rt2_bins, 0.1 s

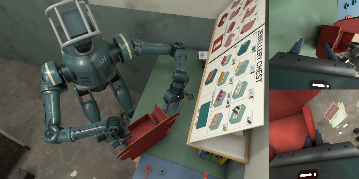R 495 -25 40, 20 2 -98, 14 -99 0, 12. L 454 281 111, 23 -38 -90, 11 -91 41, 69. Base. Camera 882 -35 1041, -56 18 -81, 44 89 -11

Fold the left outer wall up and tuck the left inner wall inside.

0 128 128 128 128 128 128 240 130 117 128 128 129 128 61 128 128 128
